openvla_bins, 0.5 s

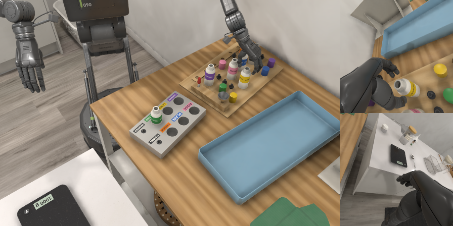R -449 -127 1098, -1 64 77, 22 75 -62, 96, tips 15 -12 123, 21 106 124, 4 106 125, -13 107 122, -28 104 102. L 350 -203 1418, -1 64 77, -81 -45 37, 56, tips 14 -11 124, 24 -82 125, 6 -82 125, -10 -40 66, -21 -39 60. Base. Camera 1081, 0 -64 -77

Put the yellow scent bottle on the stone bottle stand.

128 128 128 128 128 128 255 128 128 128 128 128 128 128 128 128 128 128 128 128 128 128 128 141 143 128 126 127 78 129 116 128 128 139 129 128 139 128 128 128 128 128 128 128 128 128 128
